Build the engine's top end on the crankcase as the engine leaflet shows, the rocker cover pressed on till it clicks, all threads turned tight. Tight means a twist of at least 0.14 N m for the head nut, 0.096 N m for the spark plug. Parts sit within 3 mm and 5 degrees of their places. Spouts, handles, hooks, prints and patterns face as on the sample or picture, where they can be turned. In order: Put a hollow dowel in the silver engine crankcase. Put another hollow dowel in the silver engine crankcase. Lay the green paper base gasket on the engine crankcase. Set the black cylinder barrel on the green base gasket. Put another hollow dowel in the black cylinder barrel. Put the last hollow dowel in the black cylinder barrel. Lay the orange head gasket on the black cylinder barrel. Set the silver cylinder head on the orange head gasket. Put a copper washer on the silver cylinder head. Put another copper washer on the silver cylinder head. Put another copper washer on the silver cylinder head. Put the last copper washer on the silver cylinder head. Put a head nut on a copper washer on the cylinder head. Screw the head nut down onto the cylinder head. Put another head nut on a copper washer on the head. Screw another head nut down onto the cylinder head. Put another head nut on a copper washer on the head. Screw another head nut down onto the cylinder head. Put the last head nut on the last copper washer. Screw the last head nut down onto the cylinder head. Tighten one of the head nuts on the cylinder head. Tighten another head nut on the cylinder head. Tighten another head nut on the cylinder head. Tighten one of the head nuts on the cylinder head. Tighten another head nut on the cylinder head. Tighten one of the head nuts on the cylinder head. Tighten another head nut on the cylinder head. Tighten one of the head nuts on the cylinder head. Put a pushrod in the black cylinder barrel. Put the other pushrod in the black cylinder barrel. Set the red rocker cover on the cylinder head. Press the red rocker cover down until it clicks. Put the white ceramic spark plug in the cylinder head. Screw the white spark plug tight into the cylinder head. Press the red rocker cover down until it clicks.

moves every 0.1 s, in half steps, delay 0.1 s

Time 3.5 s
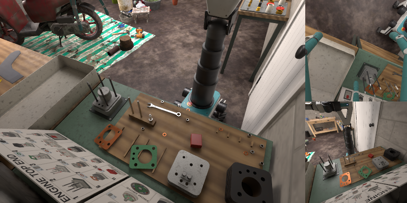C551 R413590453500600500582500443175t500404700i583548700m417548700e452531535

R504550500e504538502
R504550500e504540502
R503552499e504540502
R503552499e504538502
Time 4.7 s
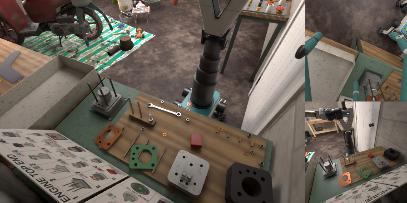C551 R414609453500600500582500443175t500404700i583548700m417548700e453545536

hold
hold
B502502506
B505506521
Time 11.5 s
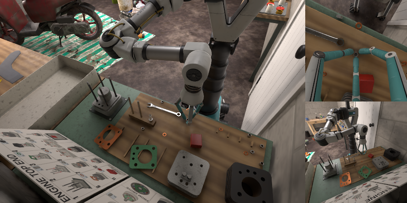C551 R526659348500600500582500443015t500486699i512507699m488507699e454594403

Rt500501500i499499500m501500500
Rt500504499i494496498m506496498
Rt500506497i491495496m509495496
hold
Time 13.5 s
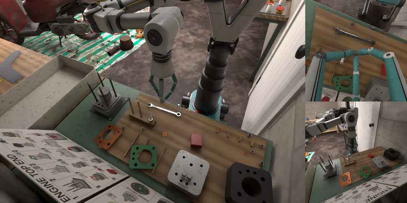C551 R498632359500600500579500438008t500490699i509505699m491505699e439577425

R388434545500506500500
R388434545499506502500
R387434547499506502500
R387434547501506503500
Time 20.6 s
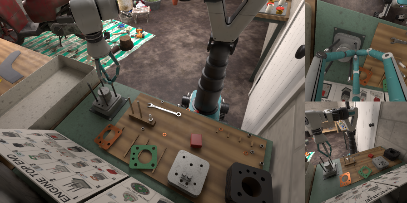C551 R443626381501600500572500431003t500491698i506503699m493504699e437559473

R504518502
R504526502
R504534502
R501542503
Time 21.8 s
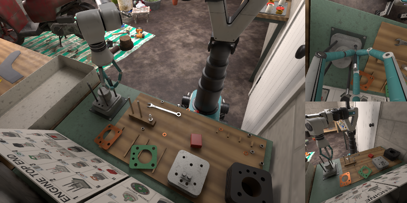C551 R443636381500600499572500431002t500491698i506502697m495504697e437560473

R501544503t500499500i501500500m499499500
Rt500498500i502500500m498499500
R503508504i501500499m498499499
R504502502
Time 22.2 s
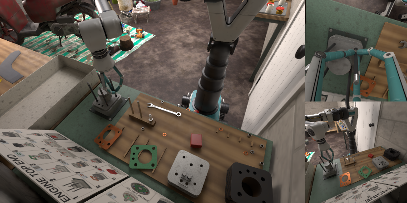C551 R443643381501600500572500431007t500489699i508504698m493506698e436561472

Rt500499500
Rm500498500
hold
Rm500498500
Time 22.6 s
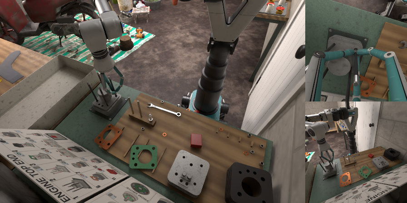C551 R443643381501600500572500430008t500488699i509504697m492506697e437561472

hold
R504494502t500501500m501498500
R504490502t500501501i501502502m496501502
R502488501t500503501i500501502m496502502
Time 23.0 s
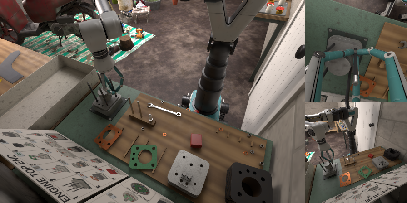C551 R443643381501600500572500431008t500488699i509504697m492505698e437561472

Rt500503501i499500502
Rt500505500i497499501
Rt500506500i496498500
Rt500501499i495498500m499500500
Rt500503499i497498499m502499500
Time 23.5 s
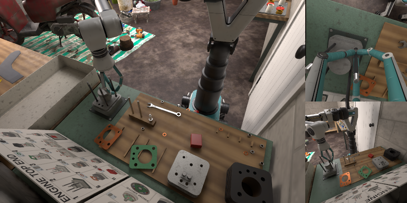C551 R443642381500600500572500430008t500492701i507504700m488507699e437560473

R504498500t500507497i493495497m507496498
Rt500510496i490494495m510494496
Rt500509497i492495496m506496497
Rt500509497i491495496m506496498
Rt500510496i490494495m507496497
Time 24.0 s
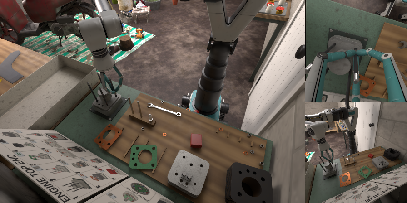C551 R443642382500600500572500430003t500492699i506503699m492505698e437560473

R503498499t500511496i489493495m509495497
R503504499t500512496i488492494m510494496
R503512499
R503522499
R503528499
R503534499
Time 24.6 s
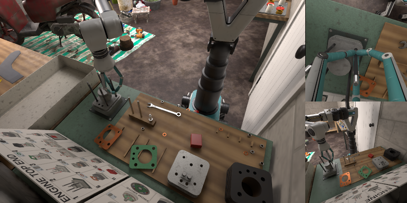C551 R443643382500600500572500430003t500493699i506503699m492504698e437560472

R503536499
R504540500
R504548500
R504552500
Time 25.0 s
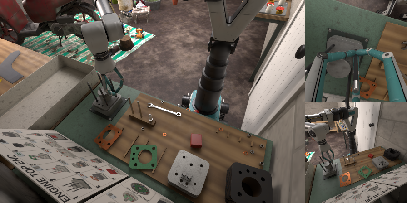C551 R443646381500600500572500430001t500494699i506501697m493504698e436561472

R504548502
R504542502
hold
hold
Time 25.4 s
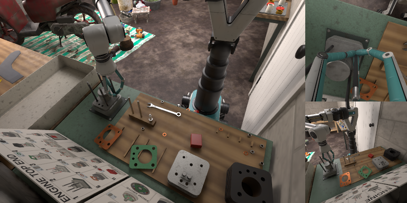C551 R443648381499600499572500430001t500494698i506502697m493504697e436561472

hold
R504530500
R504518500
R504506500
R504496500t500507498i490496498m507496498
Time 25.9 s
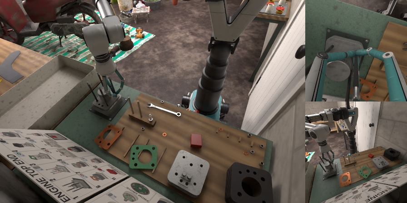C551 R443648381500600499572500431001t500495698i506502697m493505697e436561472

R504494500t500503499i497498499m503498499
Rt500500499i500500499m500500499
Rt500500499i501501499m499500499
hold
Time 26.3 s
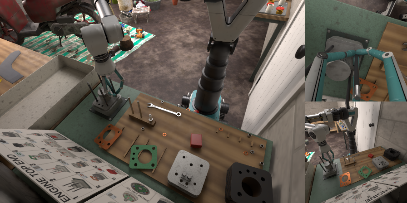C551 R443647381501600500572500431004t500492699i508502698m492505698e436561472

hold
hold
Rt500498501i503504502m497501502
Rm499500502
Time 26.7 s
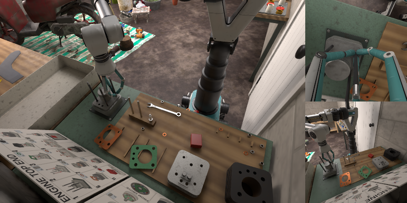C551 R443647381500600500572500431007t500491699i508503697m491505697e436561472

Rm500500502
Rm503499501
Rm504498500
Rm504498500
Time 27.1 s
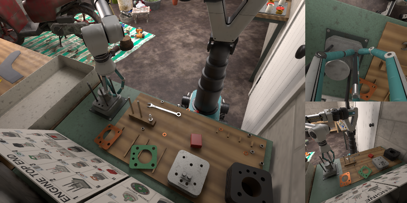C551 R443647381500600500572500431010t500489700i511506699m491505700e436561472

Rm504497500
Rt500504499i496498499m504497498
Rt500506498i494497498m506496497
Rt500505498
R504500502t500505499i496498499m506496498
R504506502t500505499m507495497
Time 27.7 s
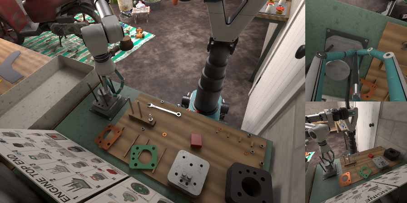C551 R443647381500600500572500431005t500491699i507504698m493505699e436561472

R504512502t500506498i495497498m509494496
R504520502t500507498i494497498m510493496
R504528502t500508497i492496497m510493496
R504534502t500509497i490495496m510493496
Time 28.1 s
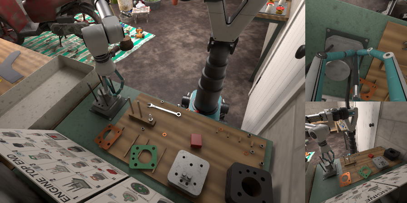C551 R443648381500600500572500430003t500491699i507504698m495503698e436561472

R504540502t500510497i490494496m511493496
Rt500510497
R504530505
hold
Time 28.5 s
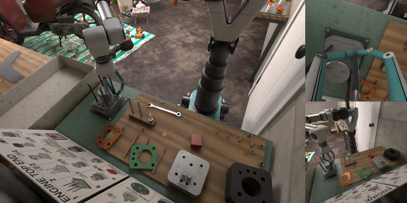C551 R443649381499600499572500430000t500494698i506503697m496503697e436562472

hold
R504522505t500511496i486492495m516490494
R505514503t500523490i472484485m530482484
R505506503t500535482i458476473m543474471
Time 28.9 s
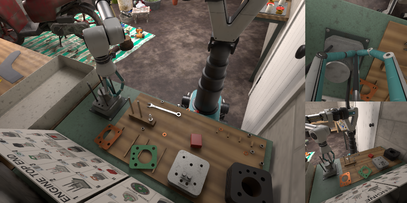C551 R443649381500600499572500431000t500493698i506504697m496503697e436562472

R505500503t500527487i467481481m534480480
R505498503t500509496i488493495m512493495
Rt500499500i501500500m499500500
Rt500498500i501501500m499501500
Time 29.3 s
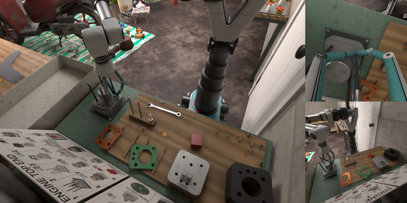C551 R443649381501600500572499431000t500493697i506504697m496503697e436562472

R505498503t500498500i502501500m498501500
Rt500498500i502501500m498501500
Rt500495500i505502500m494504500
Rt500493501i506503501m491505501
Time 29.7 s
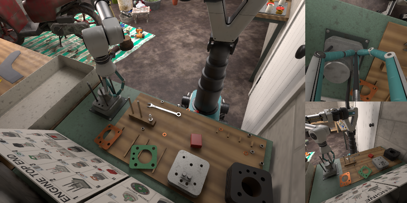C551 R443649381500600500572500431007t500490698i509505697m493505698e436562472

Rt500494502i504503502m492504502
Ri502502502m496502502
Ri501501501m499500501
R502490501
R502480501i501500500
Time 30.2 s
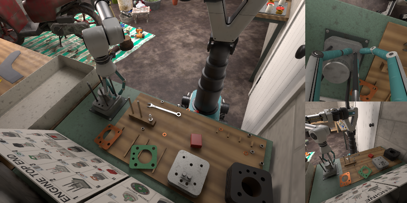C551 R443649381501600500572500431022t500483700i514509699m485509699e436562472

R502472501
R504472502
R502478501
hold
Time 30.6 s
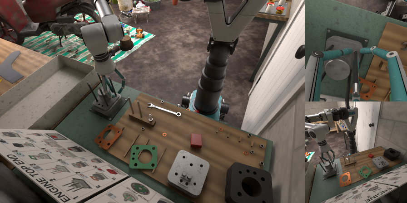C551 R443646381500600500572500431022t500483700i515509699m485509699e437561472

hold
hold
hold
R504480502
R504456500
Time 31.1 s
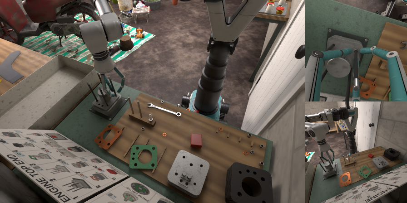C551 R443645381500600500572500431022t500483700i515509699m485509699e437561472

R504418500
R503388499
R502366501
R507360499
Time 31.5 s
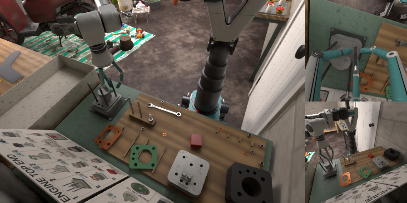C551 R443635381500600500572500430022t500483700i515509699m485509699e437559473

R534382491500494500500
R568416477502486501500t500499500i501501500m499500500
R602462465502480501500
R622498456502476501500
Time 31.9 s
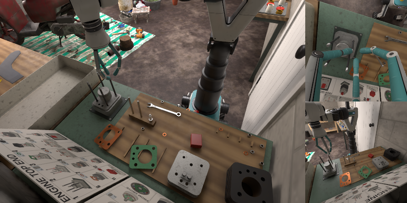C551 R447615380500600500574500432023t500482700i515509699m485509699e436559469

R631522451500474500500e493534410
R636530451500472500500
R636532451500472500500
R638532452501472498500
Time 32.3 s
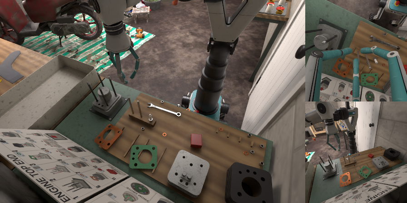C551 R467617372499600500582501443024t500482700i516509699m484509699e434565454

R639534451499472497500
R639534451499472497500
R638534452498472499500e531528381
R638532452500472500500e533508380
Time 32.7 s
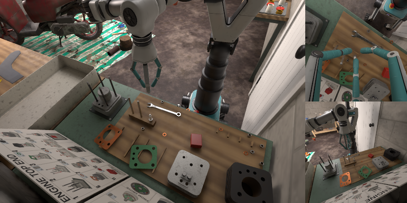C551 R489622364500600501590500457024t500482700i516509699m484509699e436573434

R636532451500472500500e540498381
R636532451500472500500e550508379
R637534450498472499500e558506381
R639532451498472499500e564500382
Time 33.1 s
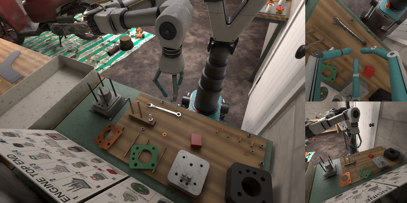C551 R510628355500600501596501472024t500482700i516509699m484509699e443575412

R638532452498472499500e573504387
R638532452498472499500e582514391
R636534451498472499500
R636534451498472499500
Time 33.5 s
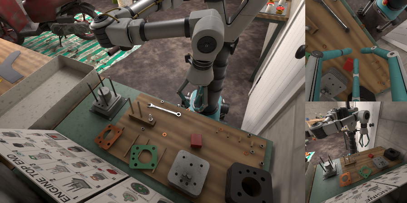C551 R532634347500600501599500488024t500482700i516509699m484509699e455576392

R636534451498472499500
R636534451498472499500
R638532452498472499500
R638534452498474499500
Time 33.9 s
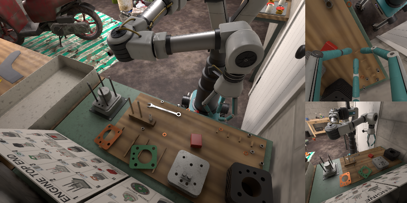C551 R554640338500600501600500503024t500482700i516509699m484509699e472580376

R636532451498474499500
R628532454498474499500
R607526463498478499500
R580520472498484499500
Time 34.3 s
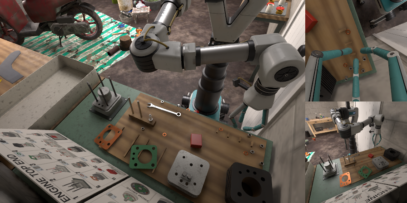C551 R576645330500600501598500518024t500482700i516509699m484509699e492582365

R549510485498490499500
hold
hold
hold
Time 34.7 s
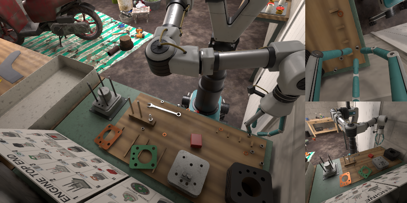C551 R586648326500600500597500526024t500482700i516509699m484509699e501583361

R502498501
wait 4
R502500501
hold
hold
R500514504
R501528507
R501546507
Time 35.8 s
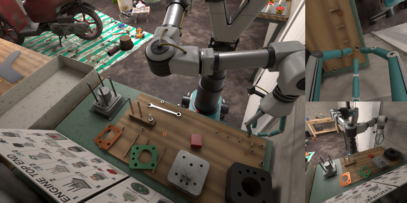C551 R586649326500600500597500526024t500482700i516509699m484509699e501583361

R502552505
R503548504
R501536503
R502520501
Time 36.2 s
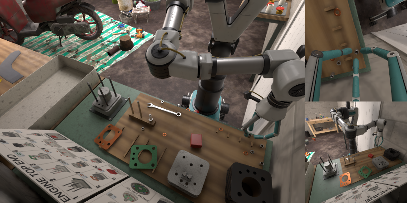C551 R586656327500600500597500526024t500482700i516509699m484509699e501588363

hold
hold
Rt500503500i498499500m503499500
Rt500505500i496497500m505498500
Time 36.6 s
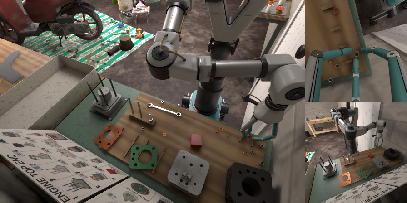C551 R586659327500600500597500526024t500482700i516509699m484509699e501589363

Rt500505500
Rt500505500i496497500m504498500
Rt500505500i496498500m504497500
Rt500501500i499500500m501499500
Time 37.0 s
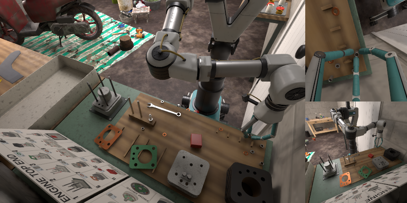C551 R586659327500600500597500526013t500488700i512507699m489507699e501589363

Rt500505498i494497498m506496498
Rt500507497i491495496m509495496
hold
hold
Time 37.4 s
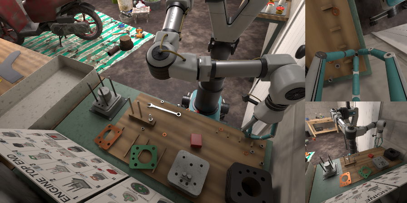C551 R586659327500600500597500526008t500490699i510506699m491505699e501589363

R504490502
R502478501
R501454503e497472492
R491436504
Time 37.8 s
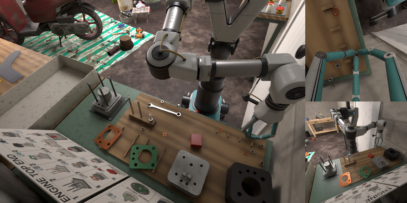C551 R586658327500600500597500526008t500491699i509505699m491505699e501589363

R460428513
R422432525
R390442533
R372452537
